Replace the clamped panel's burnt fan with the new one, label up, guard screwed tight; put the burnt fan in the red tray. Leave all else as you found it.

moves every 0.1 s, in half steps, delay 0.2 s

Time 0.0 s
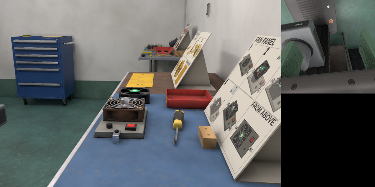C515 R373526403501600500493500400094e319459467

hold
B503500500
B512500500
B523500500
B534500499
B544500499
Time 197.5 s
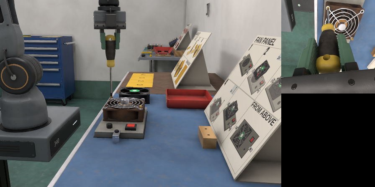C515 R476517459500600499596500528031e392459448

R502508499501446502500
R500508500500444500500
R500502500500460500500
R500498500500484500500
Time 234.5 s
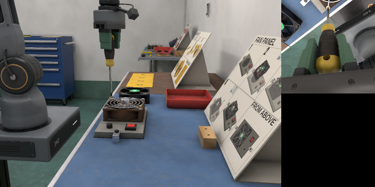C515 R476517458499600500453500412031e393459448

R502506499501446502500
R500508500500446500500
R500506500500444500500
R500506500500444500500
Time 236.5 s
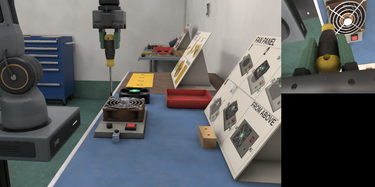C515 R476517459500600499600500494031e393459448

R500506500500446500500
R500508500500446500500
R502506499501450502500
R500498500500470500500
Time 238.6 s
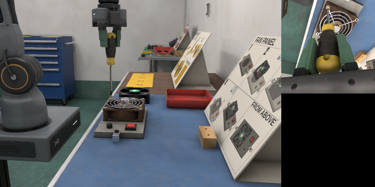C515 R476516459500600499587500549031e392459448

R500500500500584500500
R500500500500584500500
R500498500500584500500
R500498500500586500500
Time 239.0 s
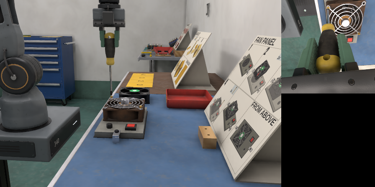C515 R476516459500600499600500494031e392459448

R500500500500586500500
R500500500500586500500
R500498500500586500500
R500498500500586500500
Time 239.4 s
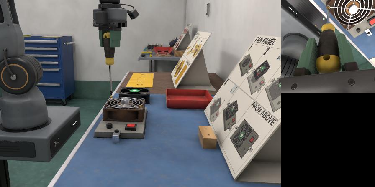C515 R476516459499600499577500436031e393459448

R500500500500586500500
R500500500500586500500
R500500500500586500500
R502498499500586500500
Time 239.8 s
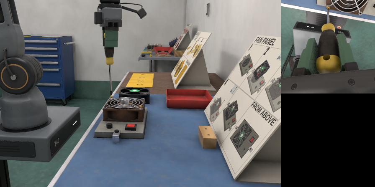C515 R476515458499600500523500403031e393459448

R502498499500584500500
R500500500500586500500
R499500498500586500500
R497500499499586498500
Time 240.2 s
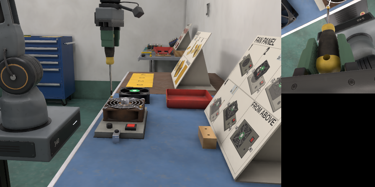C515 R477515458499600500460500408031e393459448

R498500501499586498500
R500498500500568500500
R500498500500532500500
R500500500500508500500
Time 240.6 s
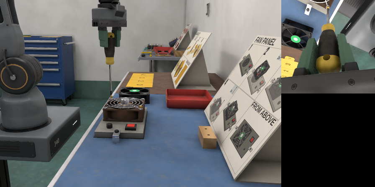C515 R476515458500600501414500449031e392459448

hold
hold
hold
hold
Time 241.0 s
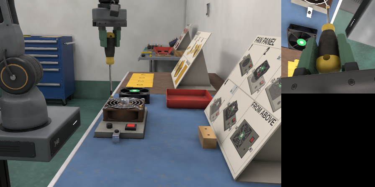C515 R476515458500600501410500456031e392459448

hold
R500502500
R500504500
R502506499
R500504500
R500504500
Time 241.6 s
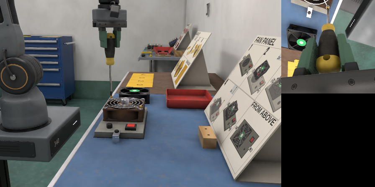C515 R476516458500600501410500456031e392459448

R500504500
R500504500
R500506500
hold
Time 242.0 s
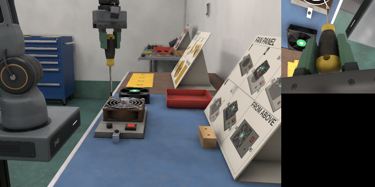C515 R476517458500600501410500456031e393459448

R500504500
hold
hold
R500506500
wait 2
R498508501500490500500
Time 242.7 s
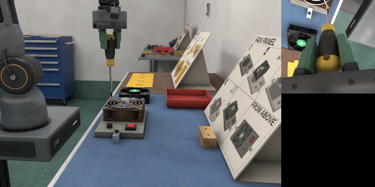C515 R476517458500600501410500456031e393459448

R498508501500468500500
R502506499501452502500
R501508497501446502500
R502508499501446502500
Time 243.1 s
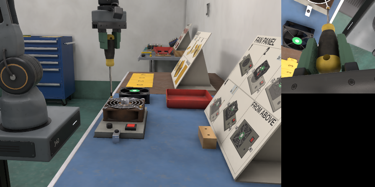C515 R476517458500600500418501443031e392459448

R500506500500444500500
R499506498500444500500
R500508500500446500500
R500506500500446500500
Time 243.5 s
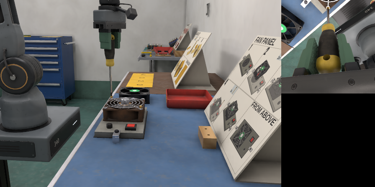C515 R476517458499600501447500415031e393459448

R501506502498446501500
R500508500500446500500
R500506500500446500500
R499506498500444500500
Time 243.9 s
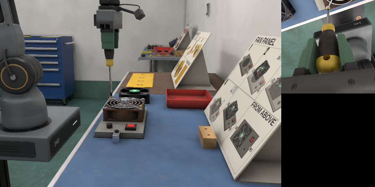C515 R476517458499600500484500401031e393459448

R499508498500444500500
R500508500500446500500
R501506502498446501500
R499506498500446500500
